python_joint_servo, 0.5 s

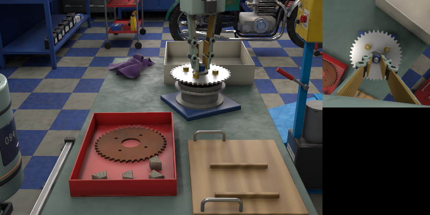R joints -17 34 110 0 36 82, 712 215 150, 0 0 -100, 90 43 0, 27. Torso joints 158. Camera 635 -1069 561, -4 91 -41, 100 4 -1
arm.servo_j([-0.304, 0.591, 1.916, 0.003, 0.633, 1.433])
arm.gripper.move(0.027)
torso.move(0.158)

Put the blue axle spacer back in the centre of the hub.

arm.servo_j([-0.304, 0.592, 1.917, 0.003, 0.631, 1.433])
arm.gripper.move(0.044)
